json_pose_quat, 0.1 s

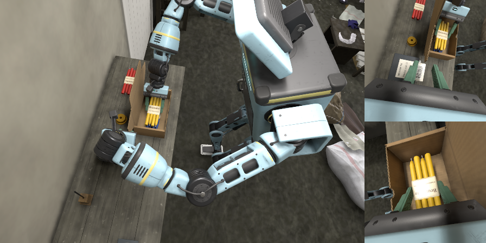R 487 -31 59, 9 55 -83, 99 -17 0, 61. L 594 158 201, -9 -55 -83, -99 17 0, 35. Base. Camera 472 516 1022, -11 -44 -89, -99 4 10
{"right": {"position": [0.487, -0.031, 0.059], "rotation": [0.188, -0.732, -0.617, -0.220], "gripper": 0.061}, "left": {"position": [0.594, 0.158, 0.201], "rotation": [0.224, 0.617, -0.730, 0.189], "gripper": 0.035}, "base": [0.000, 0.000, 0.000]}

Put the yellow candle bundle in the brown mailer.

{"right": {"position": [0.487, -0.031, 0.045], "rotation": [0.187, -0.732, -0.617, -0.221], "gripper": 0.054}, "left": {"position": [0.594, 0.158, 0.202]}}
